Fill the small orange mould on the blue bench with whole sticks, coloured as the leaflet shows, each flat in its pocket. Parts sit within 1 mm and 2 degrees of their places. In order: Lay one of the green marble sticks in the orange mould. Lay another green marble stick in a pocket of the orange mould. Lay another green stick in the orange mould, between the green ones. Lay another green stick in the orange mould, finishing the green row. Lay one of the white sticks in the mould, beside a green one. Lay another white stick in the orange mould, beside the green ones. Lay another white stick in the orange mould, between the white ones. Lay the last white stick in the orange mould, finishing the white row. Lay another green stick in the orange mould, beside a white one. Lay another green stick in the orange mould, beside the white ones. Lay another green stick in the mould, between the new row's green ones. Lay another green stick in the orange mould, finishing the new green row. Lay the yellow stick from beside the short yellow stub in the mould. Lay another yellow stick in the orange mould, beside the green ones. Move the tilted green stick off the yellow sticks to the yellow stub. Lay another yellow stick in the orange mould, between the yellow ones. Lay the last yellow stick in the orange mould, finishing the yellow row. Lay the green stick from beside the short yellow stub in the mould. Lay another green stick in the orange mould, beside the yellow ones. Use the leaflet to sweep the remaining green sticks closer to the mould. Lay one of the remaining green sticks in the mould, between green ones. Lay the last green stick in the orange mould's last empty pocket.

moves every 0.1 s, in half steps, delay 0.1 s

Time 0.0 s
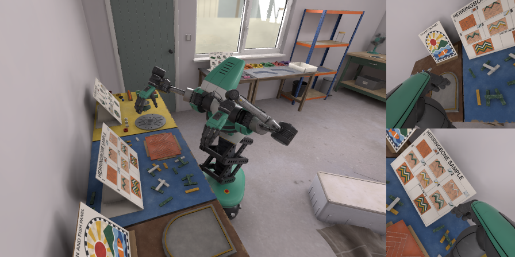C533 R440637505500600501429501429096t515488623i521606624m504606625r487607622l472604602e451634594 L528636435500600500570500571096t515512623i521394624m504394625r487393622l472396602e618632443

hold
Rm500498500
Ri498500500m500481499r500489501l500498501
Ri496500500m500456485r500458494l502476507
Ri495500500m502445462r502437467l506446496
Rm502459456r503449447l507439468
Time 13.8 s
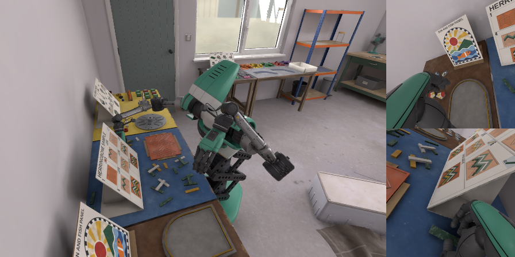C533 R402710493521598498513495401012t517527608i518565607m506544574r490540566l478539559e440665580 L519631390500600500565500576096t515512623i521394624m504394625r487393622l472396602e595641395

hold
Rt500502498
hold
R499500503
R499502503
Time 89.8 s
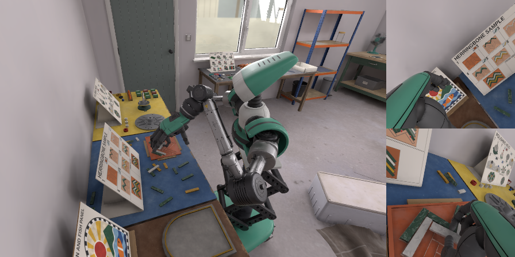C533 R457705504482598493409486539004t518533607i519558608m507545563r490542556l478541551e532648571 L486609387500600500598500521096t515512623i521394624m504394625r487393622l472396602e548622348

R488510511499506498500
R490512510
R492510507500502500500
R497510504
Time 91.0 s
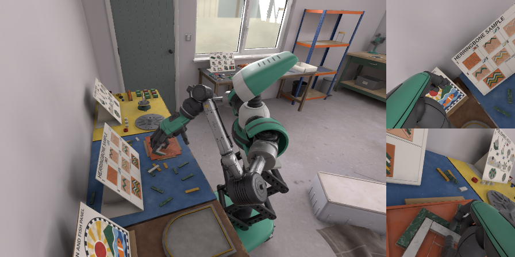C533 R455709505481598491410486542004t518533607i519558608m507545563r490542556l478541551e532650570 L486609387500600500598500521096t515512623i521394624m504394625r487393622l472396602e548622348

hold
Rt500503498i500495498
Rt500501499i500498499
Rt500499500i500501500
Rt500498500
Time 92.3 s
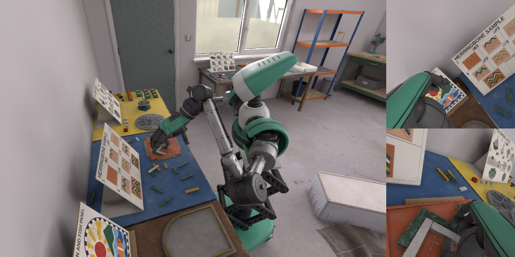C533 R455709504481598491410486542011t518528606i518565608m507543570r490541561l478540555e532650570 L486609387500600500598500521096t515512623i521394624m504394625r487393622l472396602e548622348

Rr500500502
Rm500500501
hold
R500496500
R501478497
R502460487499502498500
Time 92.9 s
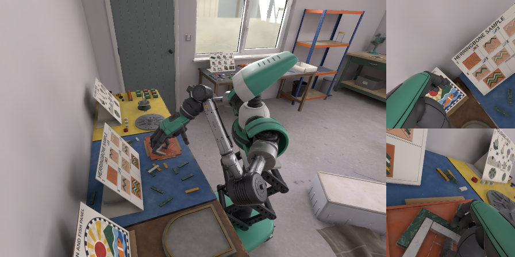C533 R455709504481598491410486542010t518529607i518566608m506543574r490540566l479539559e532650570 L486609387500600500598500521096t515512623i521394624m504394625r487393622l472396602e548623348

R509456454496508497500e473492471
R515464419494514494500e455502443
R517476397493518492500e448510421
R516488393493520492500e451518411
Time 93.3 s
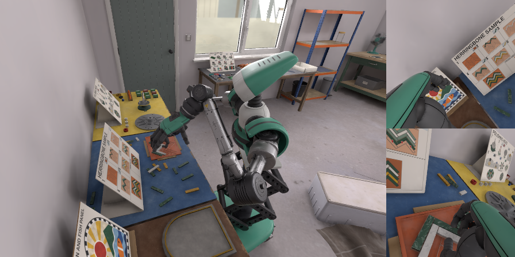C533 R457701496482598489412489547010t518529607i518566608m506543574r490540566l479539559e527649565 L486609388500600500598500521096t515512623i521394624m504394625r487393622l472396602e548622348

R519494394492520493500e459518404
R519498398492520493500e468518404
R517500411493516495500e477514412
R513504429495512496500e484512429
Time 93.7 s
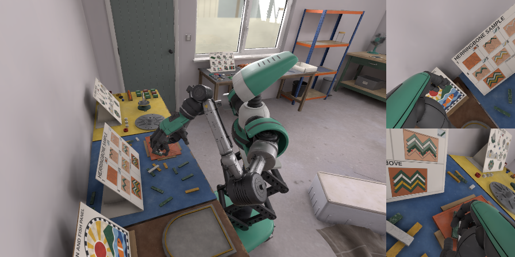C533 R460700474485598486420497559010t518529607i518566608m506543574r490540566l479539559e519653546 L486609387500600500598500521096t515512623i521394624m504394625r487393622l472396602e548622348

R508508452496508497500e492508452
R503512473497506499500
R501508490
hold
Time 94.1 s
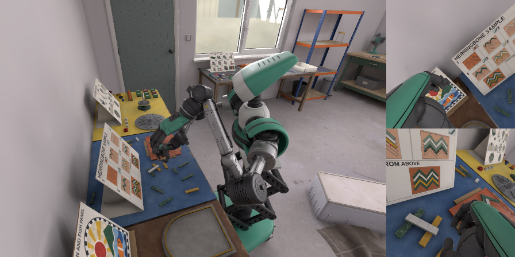C533 R462701463487598484424500565010t518529607i518566608m506543574r490540566l479539559e517655535 L486609387500600500598500521096t515512623i521394624m504394625r487393622l472396602e548622348

hold
hold
R479506482
R460514465
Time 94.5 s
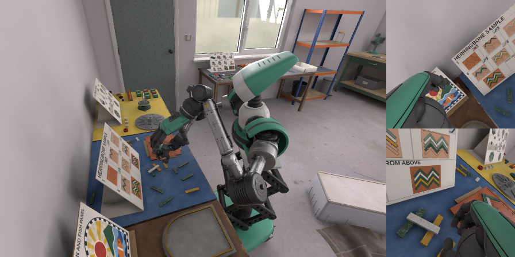C533 R461702462486598484424500565010t518529607i518566608m506543574r490540566l479539559e517655533 L486609387500600500598500521096t515512623i521394624m504394625r487393622l472396602e548622348

R452520458
R457522464
R470522475
R486520487
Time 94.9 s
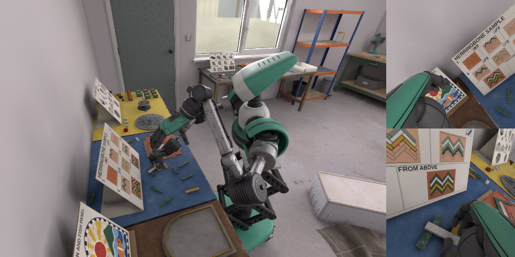C533 R453706455487598484424500565010t518529607i518566608m506543574r490540566l479539559e516655524 L486609387500600500598500521096t515512623i521394624m504394625r487393622l472396602e548622348

R495516496
R497510499
R500506500
hold
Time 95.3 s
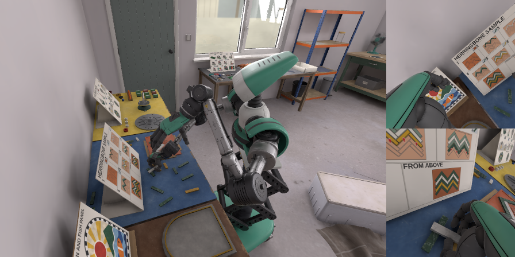C533 R452709454486598484424500565010t518529607i518566608m506543574r490540566l479539559e516656521 L486609387500600500598500521096t515512623i521394624m504394625r487393622l472396602e548622348

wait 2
R500498500t500505500i500495500
R500496500
Ri500495500
Ri501495500
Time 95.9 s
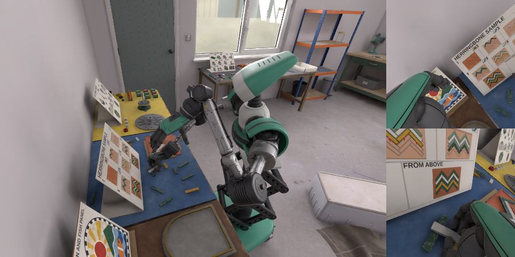C533 R452709454486598484424500565005t518532607i518562608m506543574r490540566l479539559e516656521 L486609387500600500598500521096t515512623i521394624m504394625r487393622l472396602e548622348

Ri501495500
Ri500497500
Rt500500499i500499499
Rt500503497i500497497m500500497r500500497l500500498
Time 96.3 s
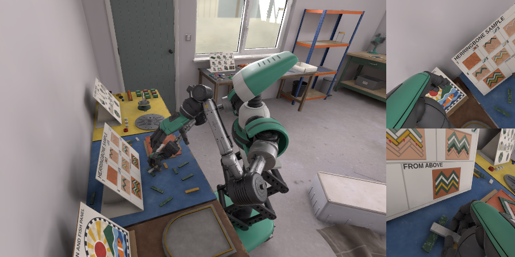C533 R452709454486598484424500565003t518533607i518559608m506543574r490540566l479539559e516656521 L486609387500600500598500521096t515512623i521394624m504394625r487393622l472396602e548622348

Rt501504497i501496497
Rt500505498i501494498m500500497r500500497l501500497
Rt500505498m500500497r500500497l501501497
Rm500500497
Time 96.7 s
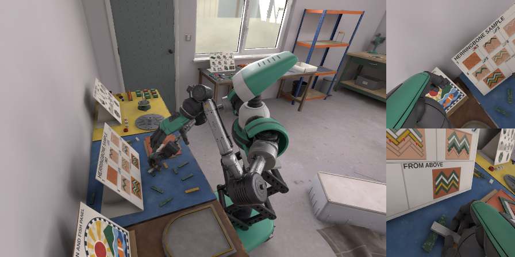C533 R452709454486598484424500565003t518533606i518559608m506543571r490540563l479539557e516656521 L486609387500600500598500521096t515512623i521394624m504394625r487393622l472396602e548622348

Ri501494497m500500497r500500497l500500498
Rm500500497r500500497l500500498
hold
R500498500m500500497r500501497l500501498
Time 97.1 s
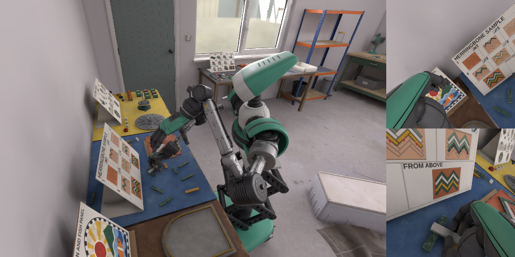C533 R452709454486598484424500565003t518533607i518558608m506543567r491540559l479540554e516656521 L486609387500600500598500521096t515512623i521394624m504394625r487393622l472396602e548622348

R500492500
R501484502
R500468509m500501498r499501499l500501499
R498456526502498499500e490478528
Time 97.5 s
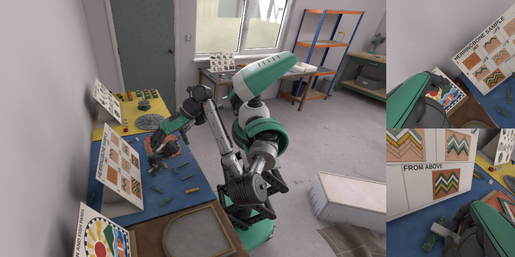C533 R452708454486598484424500565003t518533607i518558608m506543564r491541557l479540552e516656521 L486609387500600500598500521096t515512623i521394624m504394625r487393622l472396602e548622348

R496458564503494501500e493478566
R494470601505490502500r500502499e505484600
R493484625506486503500e517490618
R493492629506486503500e528488617
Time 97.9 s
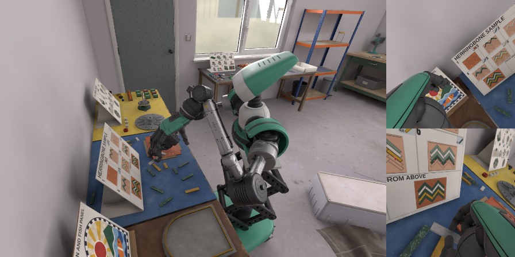C533 R451700469486598486421497561003t518533607i518558608m506544563r490543556l478541551e516651540 L486609387500600501598500521096t515512623i521394624m504394625r487393622l472396602e549622348

R495500628507486501500e536488611
R494498626507486501500e543484604
R494500626506486503500e549482598
R492498627506488503500e555478593
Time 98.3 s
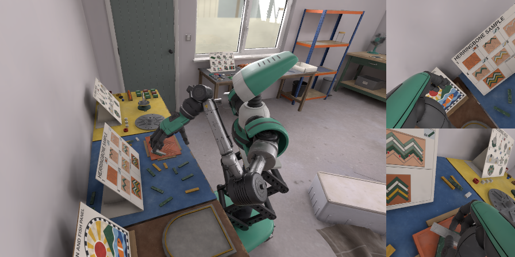C533 R449699495486598489415493552003t518533607i518558608m506545563r490543556l478541551e525648562 L486609387500600501598500521096t515512623i521394624m504394625r487393622l472396602e548622348

R494502626506488503500e560478584
R493504625506488503500e563478573
R494510606504490503500e557482558
R495516583504492503500
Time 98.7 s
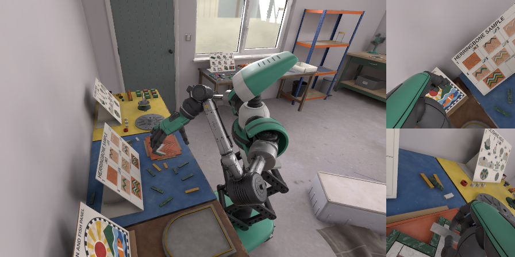C533 R448700521484598492411489544003t518533607i518558608m506545563r490543556l478541551e537644577 L486609387500600500598500521096t515512623i521394624m504394625r487393622l472396602e549622348

R499526548
R500528521501498502500
R500518504
hold
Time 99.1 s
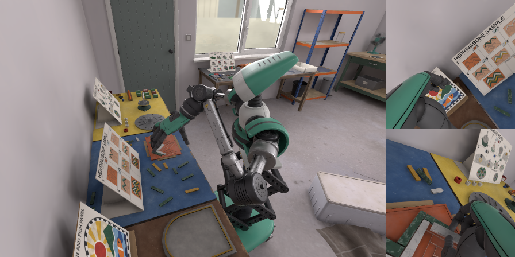C533 R447704530483598493410488541003t518533607i518558608m506545563r490543556l478541551e540644580 L486609387500600500598500521096t515512623i521394624m504394625r487393622l472396602e549622348

R500500500
hold
hold
R496504500502500499500
R494510501503500501500
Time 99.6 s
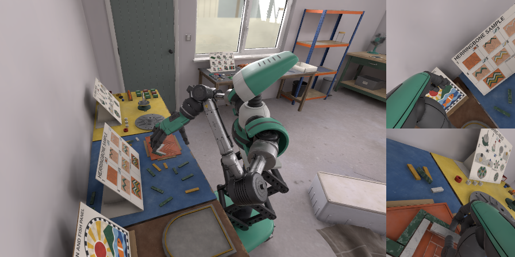C533 R447705530483598493410487542003t518533607i518558608m506545563r490543556l478541551e541645580 L486609387500600500598500521096t515512623i521394624m504394625r487393622l472396602e549622348

R494512501
R495510503
R494508501
R496508500
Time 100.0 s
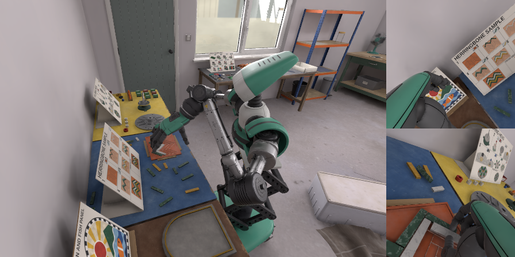C533 R446707530483598494410487541003t518533607i518558608m506545563r490543556l478541551e540646579 L486609387500600500598500521096t515512623i521394624m504394625r487393622l472396602e549622348

R499506498
R501504497498500501500
R503502496496500502500
R503502496495500503500
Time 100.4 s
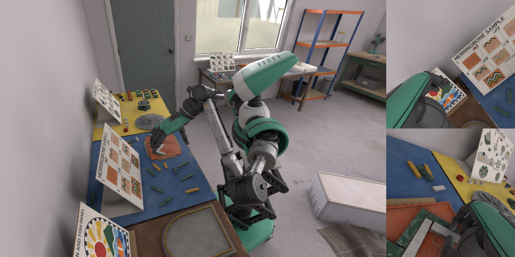C533 R445709530482598493410487541003t518533607i518558608m506545563r490543556l478541551e540646578 L486609387500600500598500521096t515512623i521394624m504394625r487393622l472396602e549622348

R501500497
R501500497
R501500497
hold
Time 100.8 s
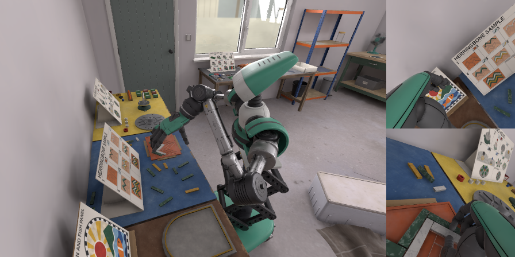C533 R445709529481598491410486542003t518533607i518558608m506545563r490543556l478541551e540646579 L486609387500600500598500521096t515512623i521394624m504394625r487393622l472396602e549622348

Rt500504498i501495497
Rt500501499i500498499
Rt500499500i500501500
Rt500498500
Rt500497500i500502500
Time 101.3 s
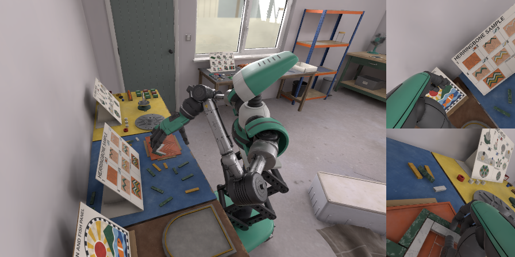C533 R446709529481598491410487542005t518532607i518559608m506545563r490543556l478541551e540647579 L486609387500600500598500521096t515512623i521394624m504394625r487393622l472396602e549622348

Rt500497500i500503500
Rt500496500i499506500m500500502r500499501l500499501
Rt500498500m500499506r500499502l500499504
Rr500498506l500499503
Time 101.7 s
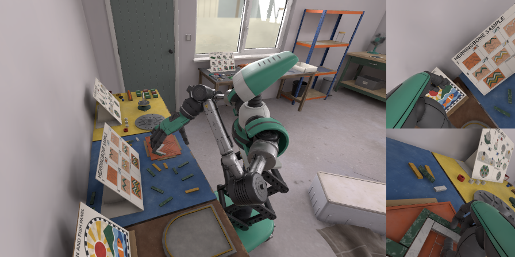C533 R446709529481598491410487542011t518528606i518564608m506544564r490543556l478541552e540647579 L486609387500600500598500521096t515512623i521394624m504394625r487393622l472396602e549622348

Rt500501500i500500499m500500506r500499504l501499506
Rm500500506r500499507
Rr500499505l501499504
Rr500499503l500500502
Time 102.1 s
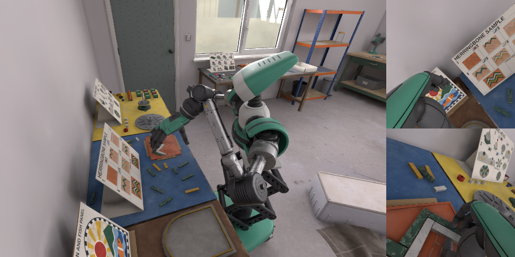C533 R446709529481598491410487542010t518529607i517565608m506543572r490541563l479539558e540647579 L486609387500600500598500521096t515512623i521394624m504394625r487393622l472396602e549622348

Rm500500501r500500502l500500501
hold
R502496499m500500501
R503476494500494500500
R507456484500486500500
R518454458499466498500
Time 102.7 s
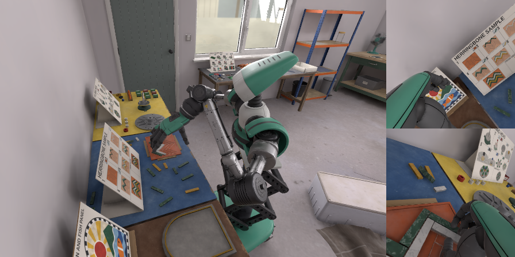C533 R446708529481598491409487540010t518529606i517565608m506543574r490541566l479539559e540646579 L486609387500600500598500521096t515512623i521394624m504394625r487393622l472396602e549622348

R528468434498448496500e508476514
R535484422498436496500
R535494419498434496500
R536498416498432496500
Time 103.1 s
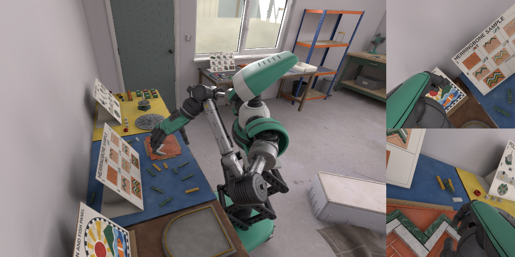C533 R451701517487598485401488510010t518529606i518565608m506543574r490541566l479539559e542642582 L486609387500600500598500521096t515512623i521394624m504394625r487393622l472396602e549622348

R536500416498432496500
R536500416500432496500
R534500417500434496500
R535500415500434496500
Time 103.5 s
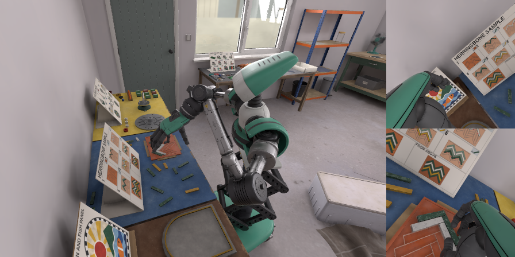C533 R459701500498598481407491463010t518529606i518565608m506543574r490541566l479539559e539641580 L486609387500600500598500521096t515512623i521394624m504394625r487393622l472396602e549622348

R533500415500434496500
R535500415500432496500
R535500415500432496500e452510446
R537500414503434496500
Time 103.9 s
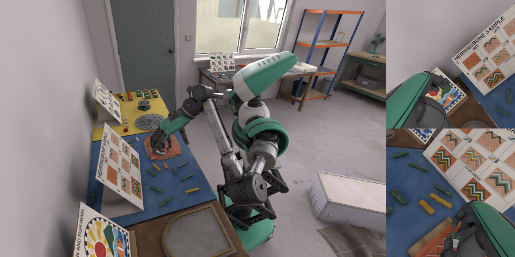C533 R466701483509598483434494425010t518529606i518565608m506543574r490541566l479539559e531642573 L486609387500600500598500521096t515512623i521394624m504394625r487393622l472396602e549622348

R535500415504434498500
R538500415504434498500
R538500415501434497500
R537500414504434498500
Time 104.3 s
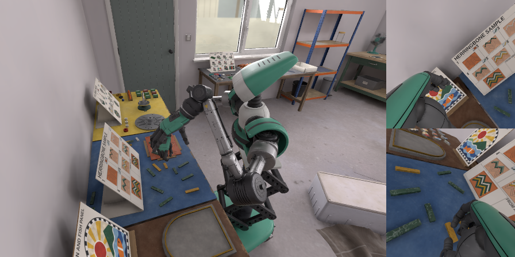C533 R474701466518598492476496403010t518529606i518565608m506543574r490541566l479539559e521645558 L486609387500600500598500521096t515512623i521394624m504394625r487393622l472396602e548623348

R537500414504434498500e462502389
R537500414504434500500e470496379
R537500418503436501500e479494375
R533502427503444501500
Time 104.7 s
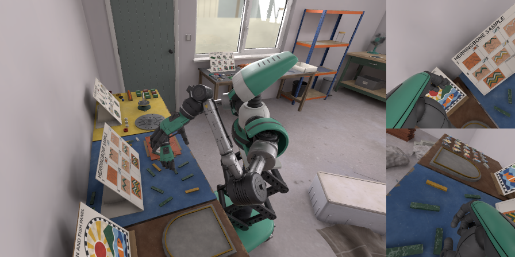C533 R483701446520598505528499404010t518529606i518565608m506543574r490541566l479539559e513646529 L486609387500600500598500521096t515512623i521394624m504394625r487393622l472396602e549622348

R527506442503456501500
R518510463503470501500
R511512478501482502500
R504510491500492500500
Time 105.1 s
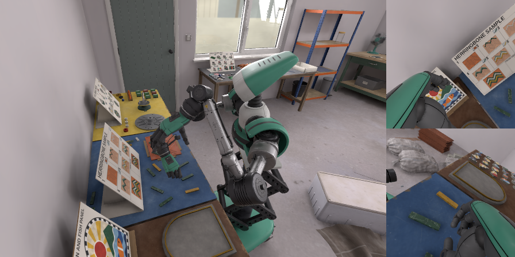C533 R488702436518598511553500415010t518529606i518565608m506543574r490541566l479539559e513645515 L486609387500600500598500521096t515512623i521394624m504394625r487393622l472396602e549622348

hold
R500500500500500500500
hold
R505500502
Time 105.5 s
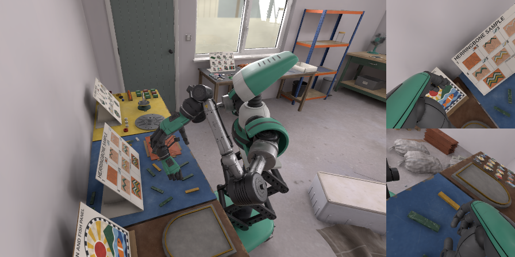C533 R488704435518598512556500417010t518529606i518565608m506543574r490541566l479539559e514646512 L486609387500600500598500521096t515512623i521394624m504394625r487393622l472396602e549622348

R526506511
R548514521
R559520525e499516564
R554522520e502512554
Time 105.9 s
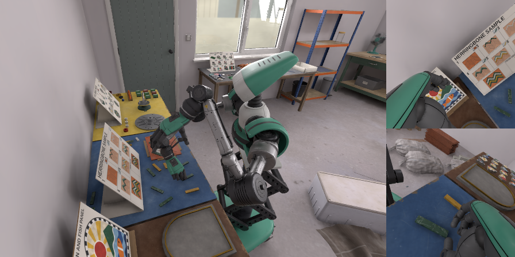C533 R496706438517598512556500417010t518529606i518565608m506543574r490541566l479539559e513648521 L486609387500600501598500521096t515512623i521394624m504394625r487393622l472396602e549622348

R537522514500500500500
R520518507
R508516502
R501510502
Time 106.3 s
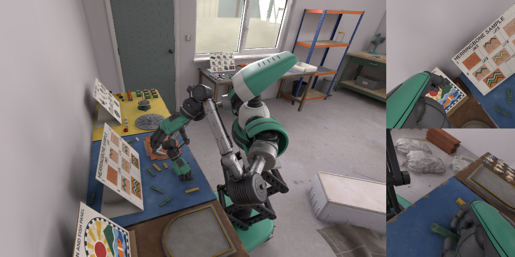C533 R502710440517598512556500417010t518529606i518565608m506543574r490541566l479539559e514650525 L486609387500600500598500521096t515512623i521394624m504394625r487393622l472396602e548623348

R498504501
R500502500
hold
hold
